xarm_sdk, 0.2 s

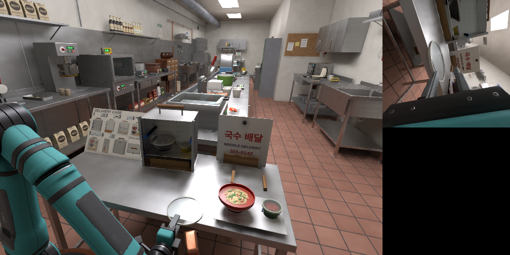R 125 -547 45, 97 -21 -11, 10 -3 99, 36. Base. Camera -412 -630 634, 93 5 -36, 6 -100 1
arm.set_servo_cartesian([124.8, -547.2, 45.3, 96.2, -0.3, 77.7])
arm.set_gripper_position(282)
base.move(0.0, 0.0, 0.0)

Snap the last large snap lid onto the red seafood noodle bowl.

arm.set_servo_cartesian([126.5, -546.2, 36.9, 94.8, -0.4, 77.7])
